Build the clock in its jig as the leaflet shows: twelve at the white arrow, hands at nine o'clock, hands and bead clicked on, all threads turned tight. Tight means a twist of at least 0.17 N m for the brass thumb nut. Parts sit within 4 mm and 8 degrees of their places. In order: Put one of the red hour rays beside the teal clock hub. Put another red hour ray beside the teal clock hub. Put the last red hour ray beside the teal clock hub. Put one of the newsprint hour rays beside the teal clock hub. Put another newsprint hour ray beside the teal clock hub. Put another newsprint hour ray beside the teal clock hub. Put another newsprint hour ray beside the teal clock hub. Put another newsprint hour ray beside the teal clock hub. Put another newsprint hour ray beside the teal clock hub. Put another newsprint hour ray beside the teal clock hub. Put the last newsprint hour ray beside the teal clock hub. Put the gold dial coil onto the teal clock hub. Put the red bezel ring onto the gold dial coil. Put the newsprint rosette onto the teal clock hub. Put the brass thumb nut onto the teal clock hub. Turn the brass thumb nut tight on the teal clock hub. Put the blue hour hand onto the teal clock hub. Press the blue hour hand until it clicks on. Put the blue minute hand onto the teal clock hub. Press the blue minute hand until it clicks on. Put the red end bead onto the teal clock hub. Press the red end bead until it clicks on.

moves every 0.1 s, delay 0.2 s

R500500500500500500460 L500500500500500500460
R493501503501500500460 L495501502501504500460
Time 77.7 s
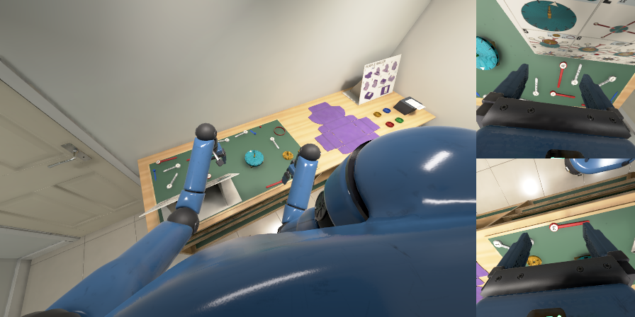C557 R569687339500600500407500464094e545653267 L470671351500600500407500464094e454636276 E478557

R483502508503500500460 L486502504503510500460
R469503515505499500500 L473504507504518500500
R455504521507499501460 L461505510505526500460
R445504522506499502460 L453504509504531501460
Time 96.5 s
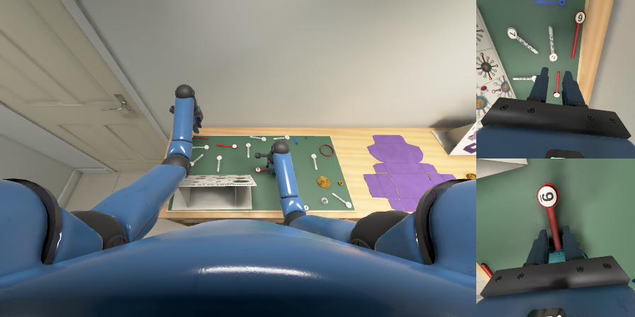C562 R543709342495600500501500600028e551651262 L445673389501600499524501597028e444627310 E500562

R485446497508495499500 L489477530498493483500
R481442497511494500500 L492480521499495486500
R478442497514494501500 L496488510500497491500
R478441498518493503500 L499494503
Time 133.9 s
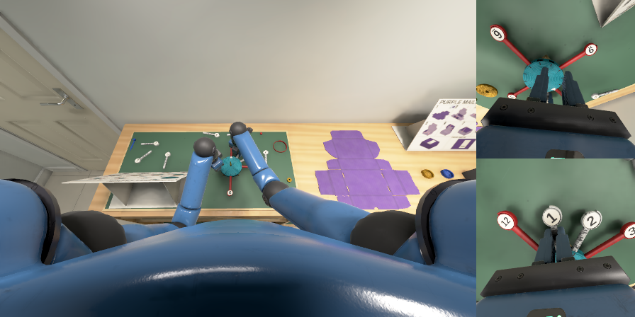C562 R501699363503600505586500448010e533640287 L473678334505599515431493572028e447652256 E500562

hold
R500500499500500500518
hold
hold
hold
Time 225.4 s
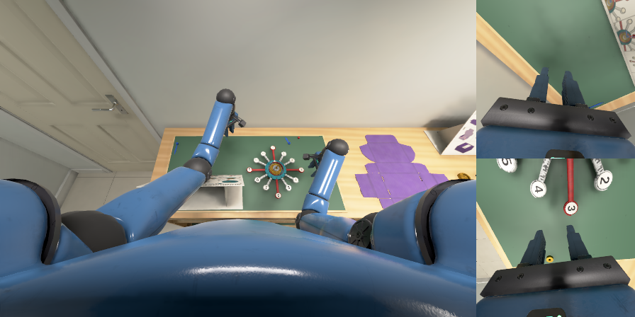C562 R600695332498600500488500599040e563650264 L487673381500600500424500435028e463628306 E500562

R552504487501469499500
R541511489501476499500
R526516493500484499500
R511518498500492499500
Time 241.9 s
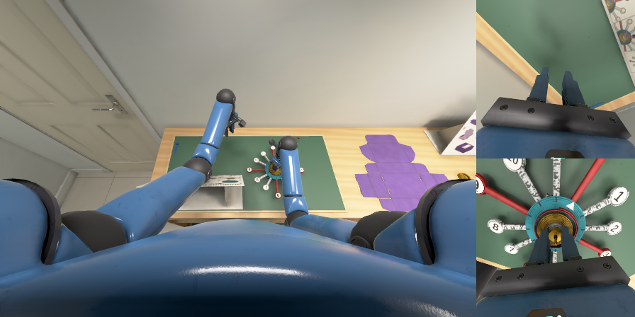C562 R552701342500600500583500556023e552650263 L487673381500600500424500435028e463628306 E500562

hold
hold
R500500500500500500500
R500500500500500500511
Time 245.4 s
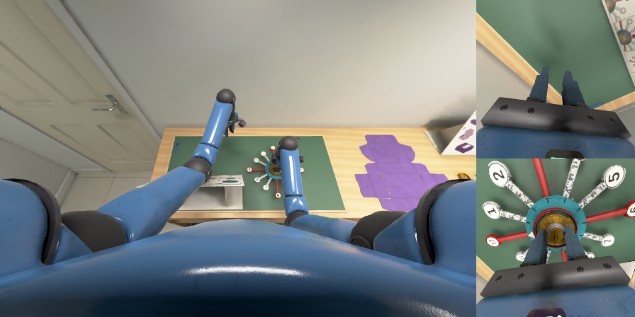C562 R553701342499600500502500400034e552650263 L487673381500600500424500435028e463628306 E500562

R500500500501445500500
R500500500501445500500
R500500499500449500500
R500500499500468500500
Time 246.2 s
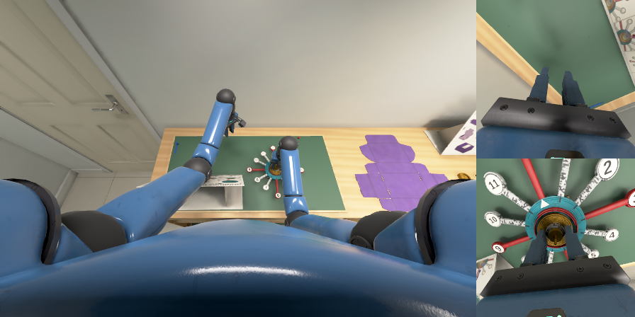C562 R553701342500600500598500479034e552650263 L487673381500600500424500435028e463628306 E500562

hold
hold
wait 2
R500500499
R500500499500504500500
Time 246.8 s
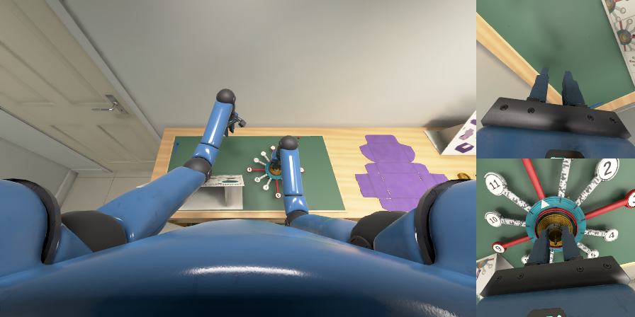C562 R553701343500600500598500479024e552650263 L487673381500600500424500435028e463628306 E500562

R500500499500523500500
R500500499500544500500
R500500499500553500500
R500500500500555500500
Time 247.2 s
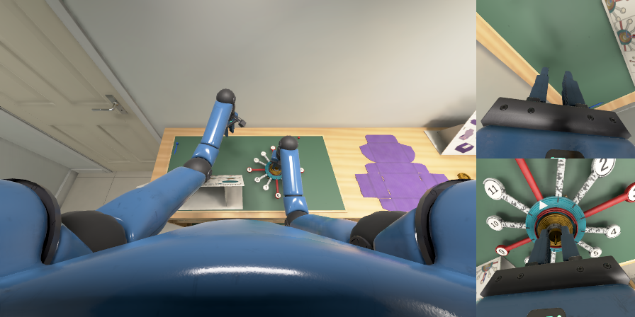C562 R553701342500600500593500464023e552650263 L487673381500600500424500435028e463628306 E500562

R499500500500555500500
R499500500500555500500
R499500500500555500500
R500500500500555500500
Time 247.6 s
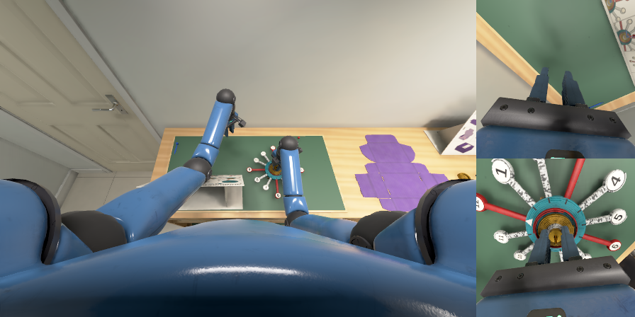C562 R553701343500600500538500407023e552650263 L487673381500600500424500435028e463628306 E500562

R500500500500555500500
R500500501500556500500
R500500501500556500500
R500500501500555500500
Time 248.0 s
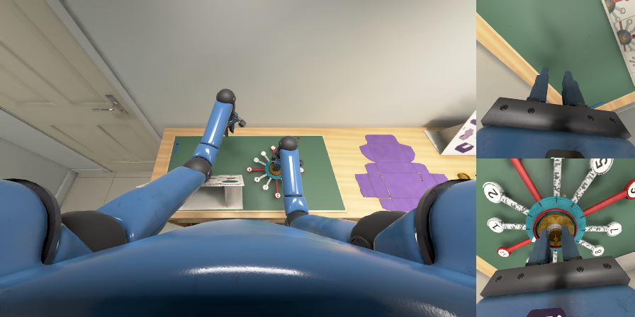C562 R553701342500600500457500410023e552650263 L487673381500600500424500435028e463628306 E500562

R500500501500555500500
R500500501501555500500
R500500501501555500500
R500500501500555500500
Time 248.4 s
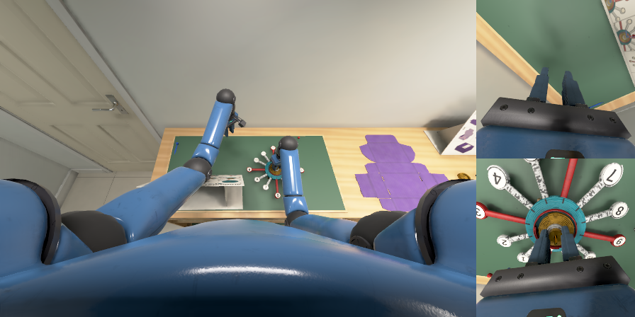C562 R553701342500600499404500472023e552650263 L487673381500600500424500435028e463628306 E500562

R500500501500555500500
R501500501501555500500
R501500501501556500500
R501500501500556500500
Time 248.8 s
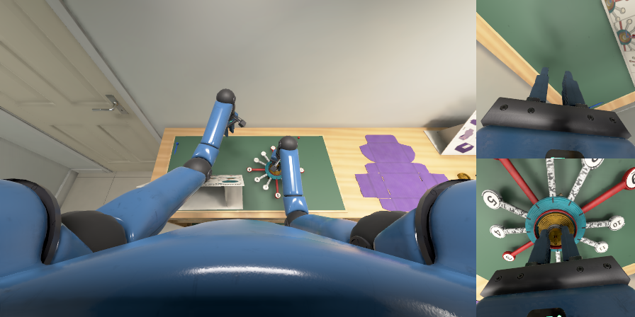C562 R552701342500600499415500553023e552650263 L487673381500600500424500435028e463628306 E500562

R501500501500555500500
R501500501500555500500
R501501501500555499500
R501501500500555499500
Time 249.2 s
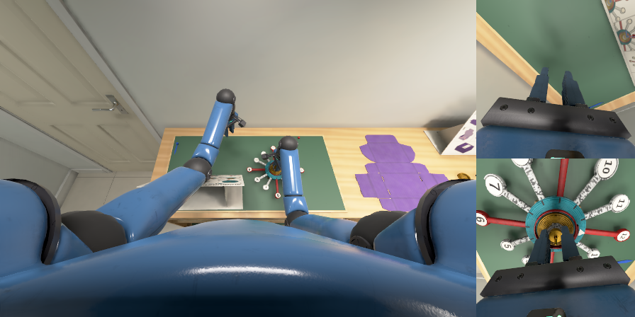C562 R553701342500600500482500598023e552650263 L487673381500600500424500435028e463628306 E500562

R501500500501555500500
R501500500500556500500
R501500500500555500500
R501500500500551499500
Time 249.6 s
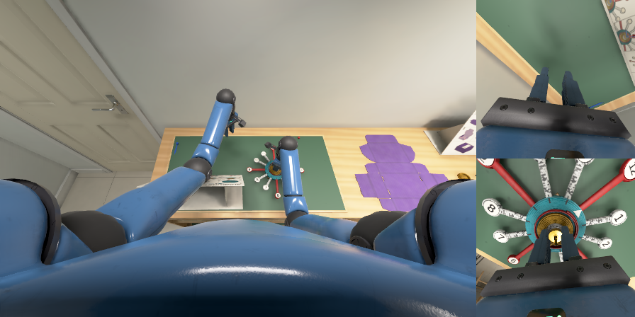C562 R553701342500600500569500572023e552650263 L487673381500600500424500435028e463628306 E500562

R501500500500532500500
R500500500500511500500
hold
R500500500500500500500
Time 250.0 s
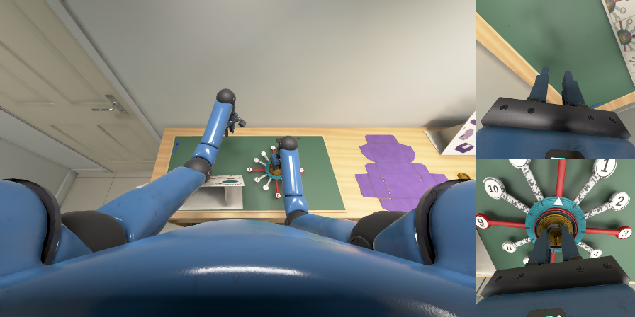C562 R553701343499600500598501521023e552650263 L487673381500600500424500435028e463628306 E500562

R501500500500500500511
hold
hold
hold
hold
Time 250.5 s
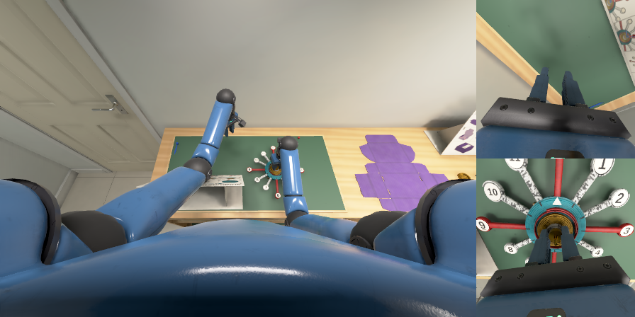C562 R553701343500600500598500520023e552650263 L487673381500600500424500435028e463628306 E500562

hold
R499500499500496500500
R499500499500478500500
R499500500500458500500
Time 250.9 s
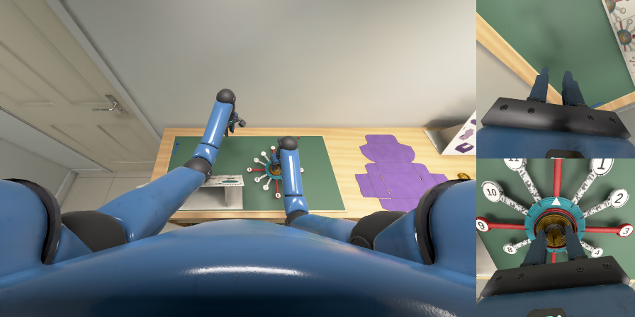C562 R553701343500600500598500520034e552650263 L487673381500600500424500435028e463628306 E500562

R500499500500448500500
R500499500500446500500
R500500500500446500500
R500500500500447500500
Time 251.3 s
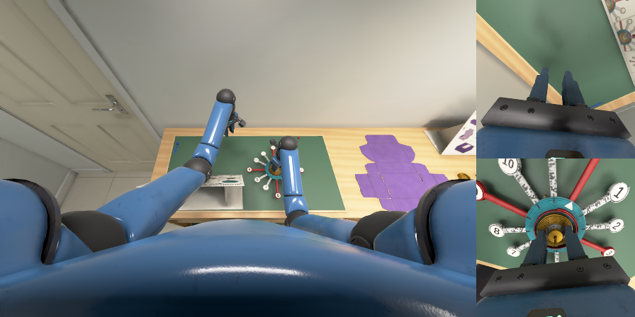C562 R553701343500600500574500568034e552650263 L487673381500600500424500435028e463628306 E500562

R500499499500447500500
R500499499500446500500
R500500500500446500500
R500500500500447500500
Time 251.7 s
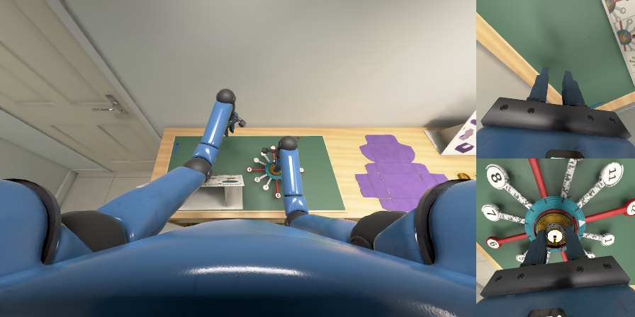C562 R552701342500600500492500600034e552650263 L487673381500600500424500435028e463628306 E500562

R500500500500447500500
R500499500500446500500
R500499500500446500500
R500499500500451500500
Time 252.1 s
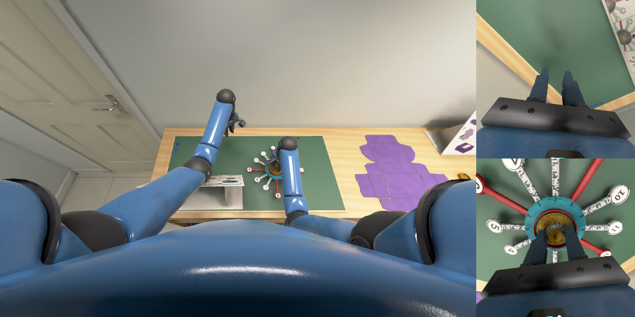C562 R552701342500600500429500570034e552650263 L487673381500600500424500435028e463628306 E500562

R500500500500470500500
R500500500500489500500
hold
hold
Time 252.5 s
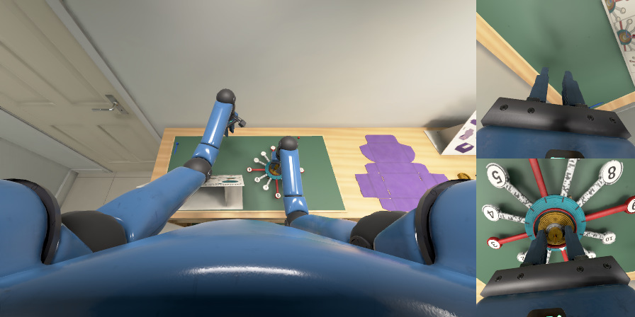C562 R553701343500600500401500511034e552650263 L487673381500600500424500435028e463628306 E500562

R500500499500500500466
hold
hold
R500499500
hold
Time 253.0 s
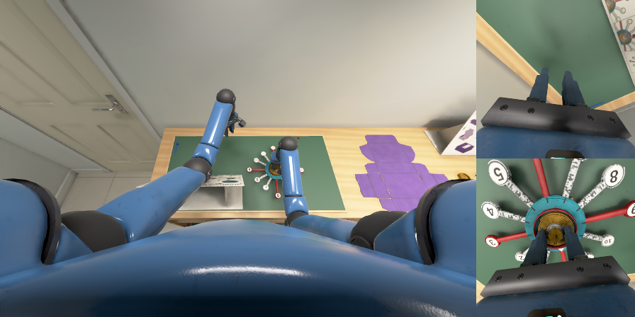C562 R553701342500600500400500509034e552650263 L487673381500600500424500435028e463628306 E500562

hold
R500499500500504500500
R500499500500524500500
R500499500500545500500
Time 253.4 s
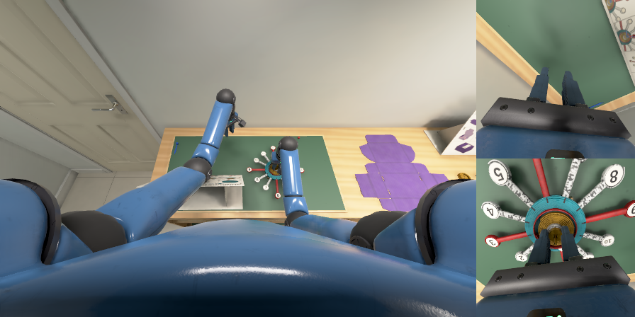C562 R553701342500600500400500509024e552650263 L487673381500600500424500435028e463628306 E500562

R500499500500554500500
R500499500500555500500
R500499500500556500500
R500499500500556500500
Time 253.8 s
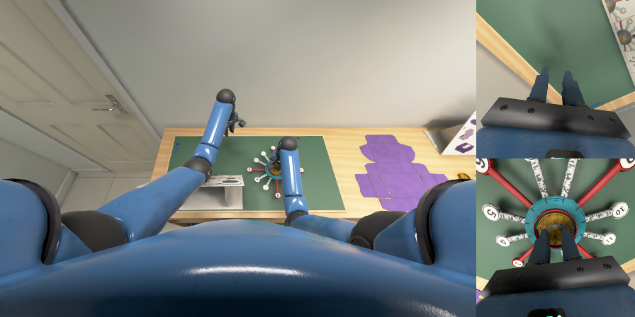C562 R553701342500600500435500576024e552650263 L487673381500600500424500435028e463628306 E500562

R500500500500556500500
R500500500500556500500
R500500500501556500500
R500500500501556500500
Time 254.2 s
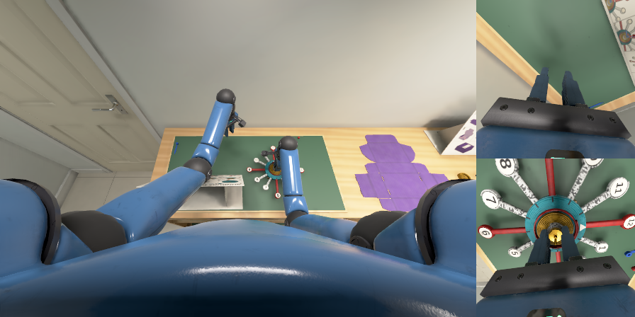C562 R553701342500600500514500599024e552650263 L487673381500600500424500435028e463628306 E500562

R500500500500556500500
R500500501500553500500
R501500501500533500500
R501499500500513500500
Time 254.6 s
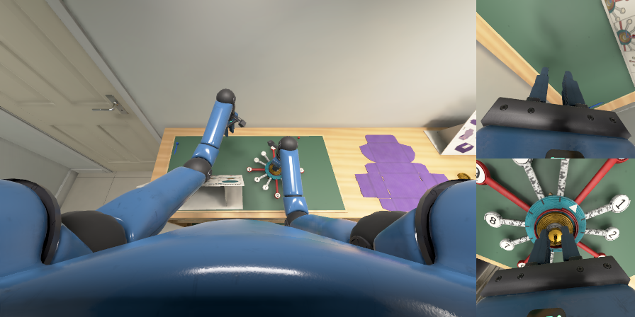C562 R553701342500600500582500558024e552650263 L487673381500600500424500435028e463628306 E500562

hold
hold
R501499500500511500500
R501499500500520500500
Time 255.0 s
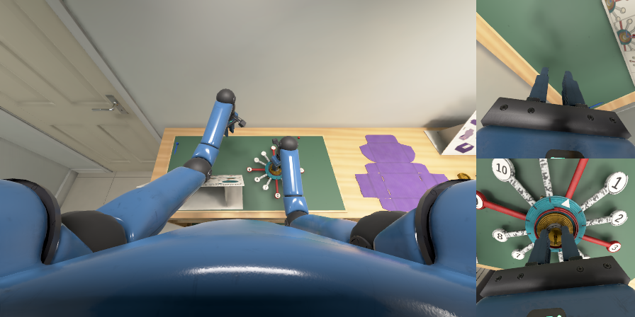C562 R553701342500600500587500549024e552650263 L487673381500600500424500435028e463628306 E500562

R500500501501515500500
R500500501501506499500
hold
R501500501500500500500
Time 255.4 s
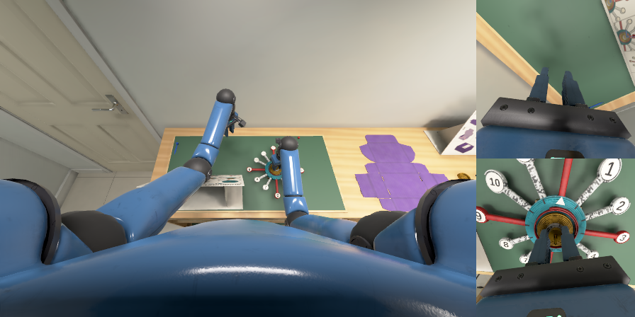C562 R553701342500600500595500531023e552650263 L487673381500600500424500435028e463628306 E500562

hold
hold
hold
R501500500500500500510
R501500500500500500509
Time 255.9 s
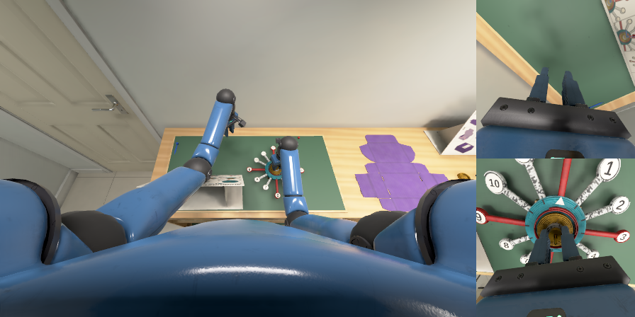C562 R553701342500600500595500530023e552650263 L487673381500600500424500435028e463628306 E500562

hold
hold
hold
hold
R499493500
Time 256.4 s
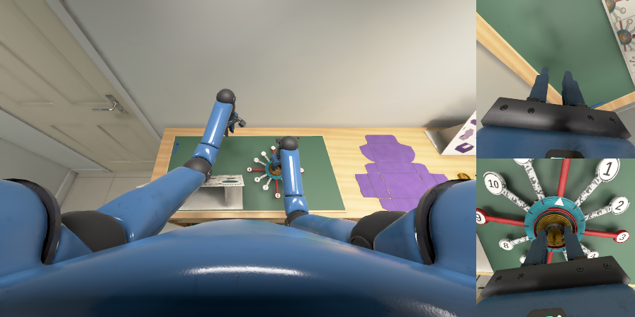C562 R553701342500600500595500530032e552650263 L487673381500600500424500435028e463628306 E500562

R499480500
R500471501
R500469502501500500500
R504475510
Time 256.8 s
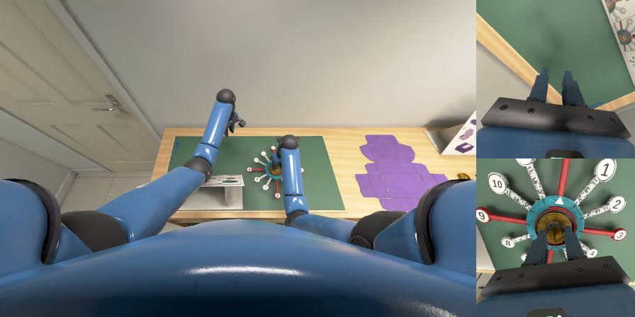C562 R553697342500600500595500530032e552650263 L487673381500600500424500435028e463628306 E500562

R510486522502500500500
R518500535502500501500
R526512547502500501500
R531517553503500501500
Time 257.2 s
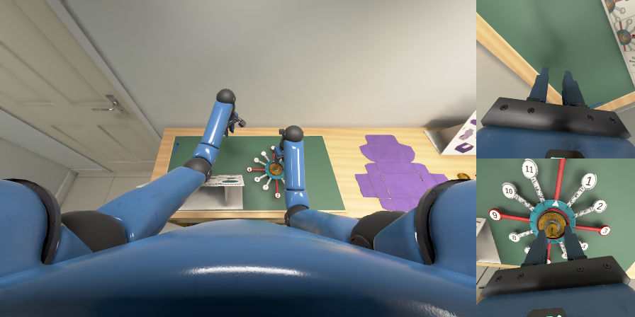C562 R555687348500600502595500530032e553649269 L487673381500600500424500435028e463628306 E500562

R533516556505500501500
R533512557508500502500
R532507557510500503500
R529508550511500503500
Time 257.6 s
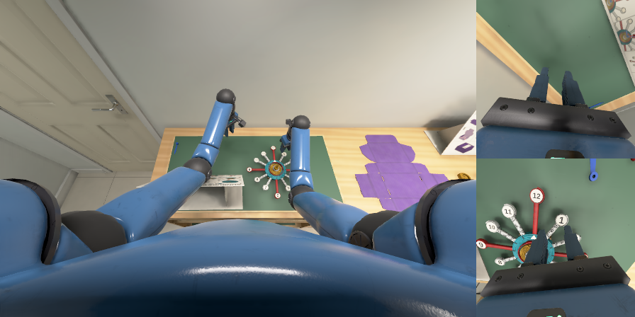C562 R569694372497600507595500530032e560639291 L487673381500600500424500435028e463628306 E500562

R523512540511500503500
R514517525508500502500
R506519511
R501515503
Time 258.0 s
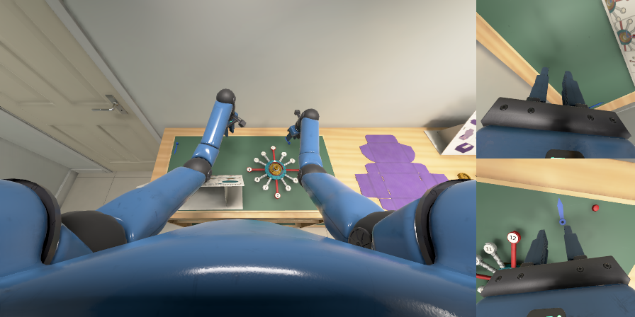C562 R580698391493598520595501530032e566631302 L487673381500600500424500435028e463628306 E500562

R500507500
hold
hold
hold
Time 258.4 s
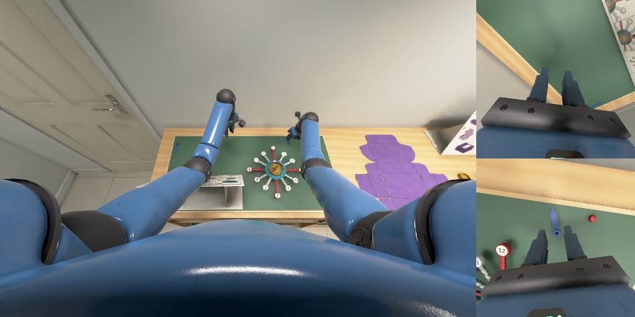C562 R582704394492597523595500530032e567628305 L487673381500600500424500435028e463628306 E500562

R500511499500500500496
R499521499
R500523500
R500519501
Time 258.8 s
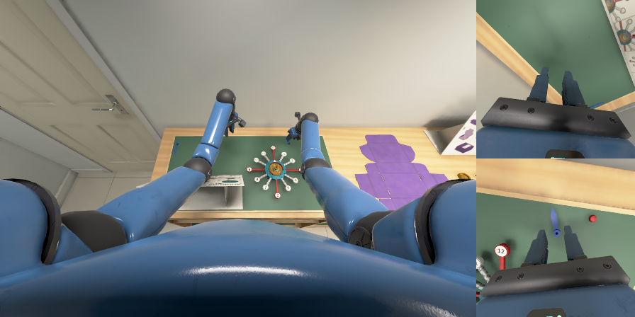C562 R582708393492597523595500530032e567627306 L487673381500600500424500435028e463628306 E500562

R500511500
hold
hold
hold
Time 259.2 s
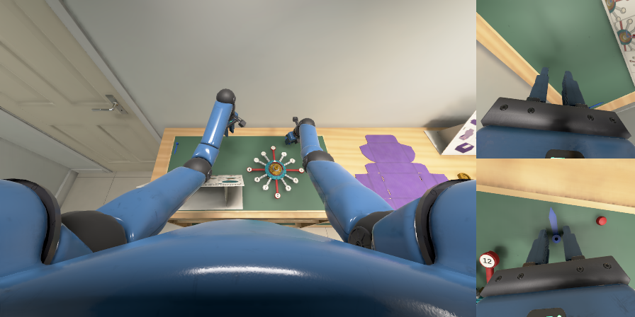C562 R582714393492597523595500530028e568624309 L487673381500600500424500435028e463628306 E500562

hold
hold
R500500500500500500472
hold
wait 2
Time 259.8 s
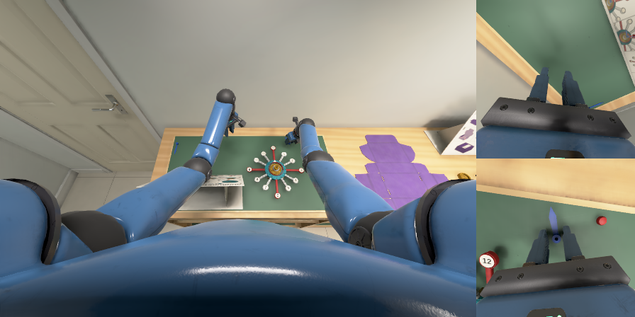C562 R582714394492597523595500530028e568624310 L487673381500600500424500435028e463628306 E500562

hold
hold
R500498500 L498500500500499500500
R500488500 L491503502500493500500
